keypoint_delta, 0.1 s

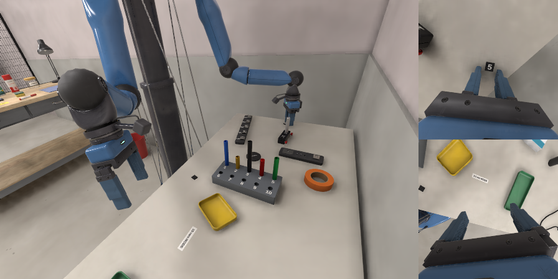R -202 296 306, 18 97 -17, -1 -17 -99, 94. L 382 473 897, 1 100 0, 4 0 100, 32. Base. Camera 486, -5 52 85, 100 9 0

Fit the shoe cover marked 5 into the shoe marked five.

R500500500 L500500500499500468501501532 B500500500
